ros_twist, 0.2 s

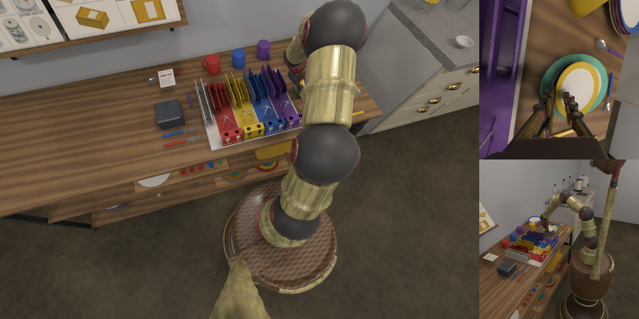R 555 -458 62, 4 -50 -87, 8 -86 50, 18. Base. Camera 31 161 837, 36 -17 -92, -44 -90 0

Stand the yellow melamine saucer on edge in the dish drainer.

twist: {linear: {x: 0.002, y: 0.002, z: 0.001}, angular: {x: 0.00, y: 0.00, z: 0.00}}
gripper: {position: 0.000}
cmd_vel: {linear: {x: 0.000, y: 0.000}, angular: {z: 0.00}}
